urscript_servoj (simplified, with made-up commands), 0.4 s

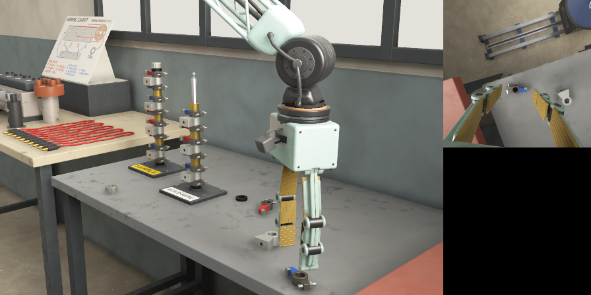R joints 67 67 63 0 51 -40, 426 -917 795, 0 2 -100, 46 89 1, 89. Torso joints 161. Camera -299 -1497 1227, 66 71 -26, 73 -68 -1
servoj([1.1640, 1.1698, 1.0998, 0.0047, 0.8881, -0.6926])
rq_move(126)
set_torso([0.161])

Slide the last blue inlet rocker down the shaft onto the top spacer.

servoj([1.1615, 1.1667, 1.1162, -0.0021, 0.8586, -0.6829])
